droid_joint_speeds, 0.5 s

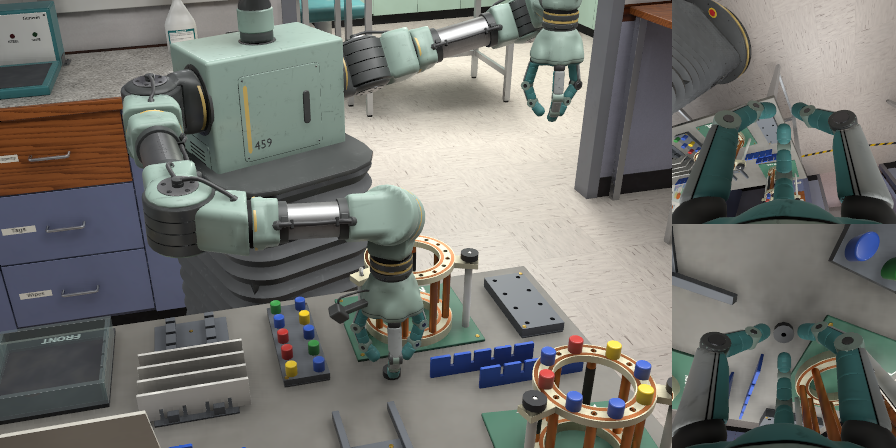R joints 85 20 -91 85 -128 106 62, 537 -67 36, 0 0 -100, -87 49 0, 37, tips 0 -27 146, 23 13 146, -23 14 147. L joints 120 74 -89 111 -134 152 60, 361 418 269, 0 0 -100, 14 99 0, 22, tips 0 19 147, 16 -10 146, -16 -9 147. Torso joints 294. Base. Camera 1258 -588 730, -76 46 -47, 53 85 -3

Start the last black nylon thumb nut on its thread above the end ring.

[-0.04, -0.01, -0.01, -0.01, -0.02, -0.04, 0.02, 0.74, 0.000, 0.000, 0.000, 0.000, 0.000, 0.000, 0.000, 0.000, 0.000, 0.00, 0.00, 0.00, 0.00, 0.00, 0.00, 0.00, 0.85, 0.000, 0.000, 0.000, 0.000, 0.000, 0.000, 0.000, 0.000, 0.000, 0.000, 0.000, 0.000, 0.000]
